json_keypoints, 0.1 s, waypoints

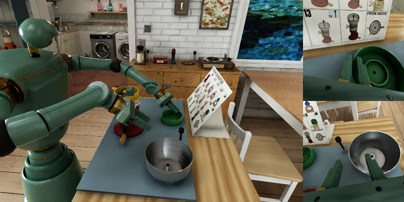R 654 -209 203, 78 14 -60, 17 -99 -1, 50. L 791 164 51, 75 -39 -54, -46 -89 0, 8. Base. Camera 720 -783 593, -8 89 -45, 100 9 1
{"right": {"points": [560.0, -226.2, 275.7, 648.0, -174.8, 203.3, 660.1, -244.0, 202.9]}, "left": {"points": [701.3, 211.3, 115.8, 784.6, 151.8, 51.5, 797.6, 176.9, 51.4]}, "base": [0.0, 0.0, 0.000]}

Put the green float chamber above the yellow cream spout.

{"right": {"points": [559.8, -226.1, 275.8, 647.9, -174.7, 203.4, 660.0, -244.0, 203.0]}, "left": {"points": [701.2, 211.6, 116.1, 786.4, 155.6, 51.9, 795.7, 173.7, 51.9]}, "base": [-0.2, 0.1, 0.001]}
